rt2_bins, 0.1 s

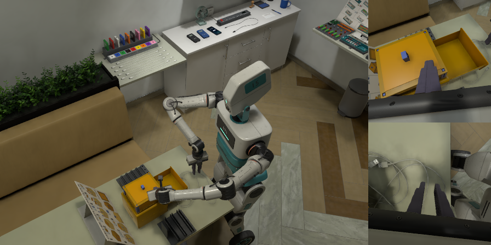R 268 -75 58, 0 0 -100, -100 4 0, 24. L 590 66 242, -3 -67 -74, -100 5 0, 0. Base. Camera 886 1101 1906, -28 -63 -72, -92 39 2

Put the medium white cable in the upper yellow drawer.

0 129 129 119 128 128 127 207 128 128 128 128 128 128 255 128 128 128
